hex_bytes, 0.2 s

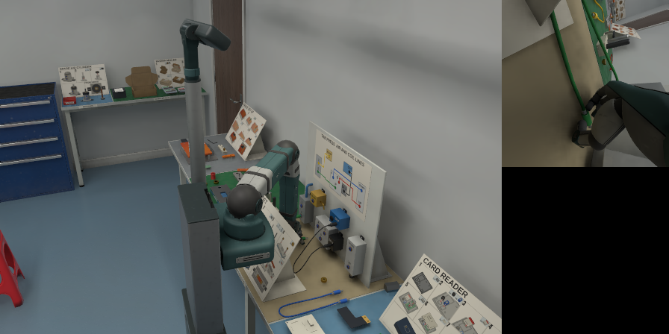R 240 1214 1690, 54 83 9, -15 -1 99, 12, tips 17 27 106, 17 66 107, 6 44 74. Base. Camera 2063, 0 44 90, 100 0 0

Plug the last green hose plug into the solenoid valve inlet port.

80380980B800800800EFE800800800800800800800800800800800800
